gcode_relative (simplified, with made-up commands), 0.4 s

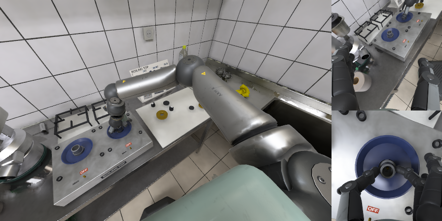R 602 68 935, 32 19 -93, 60 -80 4, 30, tips 0 -23 144, 23 79 144, 0 25 146, -23 82 144. L 279 478 1159, 73 -46 -51, -65 -70 -30, 126, tips 0 76 145, 23 -74 147, 0 -74 147, -23 -74 147. Base. Head -24 45. Camera 127 -30 1474, 65 -28 -71, -40 -92 0

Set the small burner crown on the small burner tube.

T1 G91 G1 X0.6 Y0.1 Z5.9 A0.0 B0.0 C0.0 S44.7
T1 M100 (thumb) 0.0 -3.8 0.7
T1 M100 (index) 0.0 13.6 -9.2
T1 M100 (middle) 0.0 2.0 0.0
T1 M100 (ring) 0.0 13.8 -10.3
